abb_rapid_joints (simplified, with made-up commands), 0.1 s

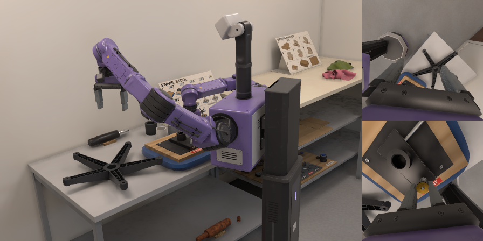R joints 90 56 92 127 55 112 84, 393 -164 833, 0 0 -100, -77 -64 0, 31. L joints 160 52 49 87 4 -145 4, 440 344 1134, 0 0 -100, 98 17 0, 94. Torso joints 613. Base. Camera -543 1492 1600, 48 -81 -34, -87 -49 -6
T_ROB_R: MoveAbsJ [90.1,56.4,92.3,127.1,55.1,111.8,84.3], v10, fine, tool0;
T_ROB_R: g_MoveTo 31.0;
T_ROB_L: MoveAbsJ [159.6,52.2,49.2,87.0,3.9,-144.6,4.3], v10, fine, tool0;
T_ROB_L: g_MoveTo 94.0;
Set_torso [612.8];
Set_base [0.0,0.0,0.0];

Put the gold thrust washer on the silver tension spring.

T_ROB_R: MoveAbsJ [89.0,56.7,91.8,127.5,54.3,110.6,85.0], v50, fine, tool0;
T_ROB_R: g_MoveTo 27.6;
